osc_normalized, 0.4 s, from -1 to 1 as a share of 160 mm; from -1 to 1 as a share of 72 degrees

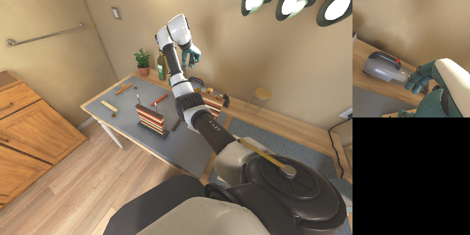R 611 -411 334, 1 1 -100, 31 -95 -1, 35, tips 15 22 125, 24 72 125, 7 72 126, -10 40 66, -21 39 59. Base. Head -29 49. Camera 81 -41 666, 55 -31 -78, -48 -88 2

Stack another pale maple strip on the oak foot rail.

[-0.081, -0.038, -0.216, -0.013, 0.097, 0.067, 0.28, 0.000, 0.000, 0.000, 0.000, 0.000, 0.000, 0.000, 0.000, 0.000, 0.000, 0.000, 0.000, 0.000, 0.000, 0.000, 0.000, 0.000, 0.000, 0.000, 0.000]
